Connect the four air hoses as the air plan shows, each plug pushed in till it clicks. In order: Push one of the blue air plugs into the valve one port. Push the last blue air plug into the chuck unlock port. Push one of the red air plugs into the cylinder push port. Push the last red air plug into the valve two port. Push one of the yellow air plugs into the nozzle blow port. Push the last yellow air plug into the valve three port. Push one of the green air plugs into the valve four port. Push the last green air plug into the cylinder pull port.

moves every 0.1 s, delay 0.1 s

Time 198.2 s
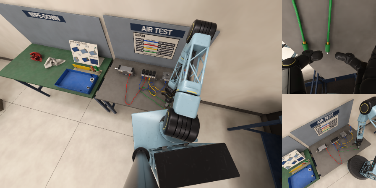C563 R582763351519598490563496577031t500472658i530623658m500526660r470624657e582583384

R499516499500500501500
R500513499
R500511500
R500508500
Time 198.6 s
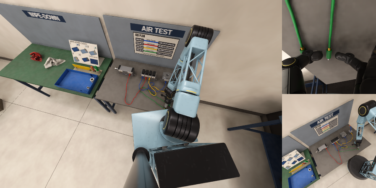C563 R581769351518598489564497577031t500472658i530623658m500526660r470624657e584590386

R500506500
R500504499
R500502500
hold
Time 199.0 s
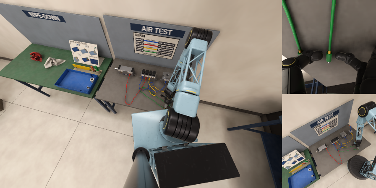C563 R581772351518598489564497577030t500472657i530623658m500526660r470624657e585593387

Rt500498501m500499500
Rt500499500i500499500m500495498r500498502
R501501501500500499500t500504498i500497502m500489495r500493506
R500500500t500511496i500495504m500481491
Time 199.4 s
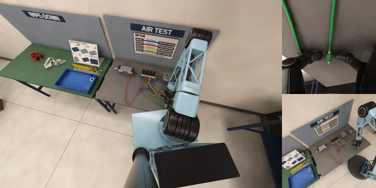C563 R581772351518598489564497577029t500472657i530623659m500525660r470624657e585593386

R500499500t500515494i500493506m500478489r500492506
R500500500t500514495i500492507m500482492r500492506
Rt500513495i500491507m500485494r500492506
Rt500514494i500491506m500485494r500492505
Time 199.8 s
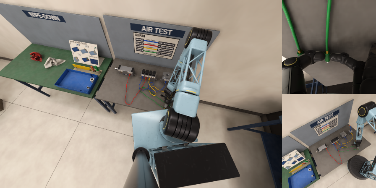C563 R582772351519598490564496577009t500479656i530618663m500511654r470615665e584593387

Rt500514493i500491506m500483492r500492505
Rt500514493m500481490r500492505
Rt500514493i500492505r500492505
R500501499i500492505r500492504
